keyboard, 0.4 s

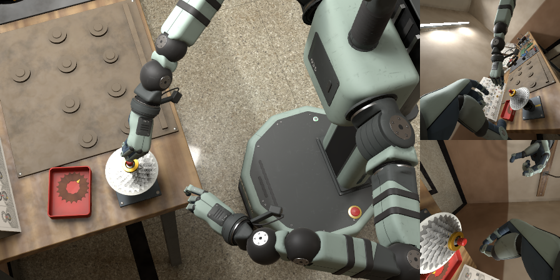R -168 1395 521, -54 82 -17, 15 -10 -98, 0, tips 13 34 105, 14 46 106, 5 37 62, -8 34 55. L -3 1333 383, -37 88 29, 70 47 -54, 38, tips 13 -5 96, 13 -75 97, 5 -36 62, -8 -34 56. Base. Camera 2453, 1 93 37, 100 -1 0

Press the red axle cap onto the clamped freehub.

R> a1 f4 s1 i6 e7 l25 thumb 0 7 -3 index 0 -7 -2 middle 0 1 -2 ring 0 0 -2 L> x1
